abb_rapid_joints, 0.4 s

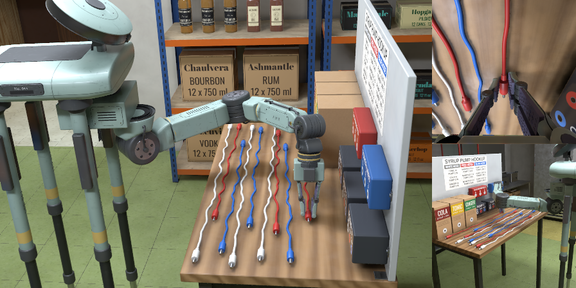R joints -35 96 82 95 -103 -87 33, 740 -171 26, -2 -21 -98, 100 -7 0, 17. Torso joints 607. Base. Camera 581 -1541 889, -6 90 -42, 100 5 -5
MoveAbsJ [-34.8,96.1,82.4,94.8,-103.5,-87.0,33.1], vmax, fine, tool0;
g_MoveTo 16.6;
Set_torso [607.2];
Set_base [0.0,0.0,0.0];

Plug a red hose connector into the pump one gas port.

MoveAbsJ [-34.8,100.6,79.9,94.0,-105.8,-87.8,20.3], vmax, fine, tool0;
g_MoveTo 0.2;
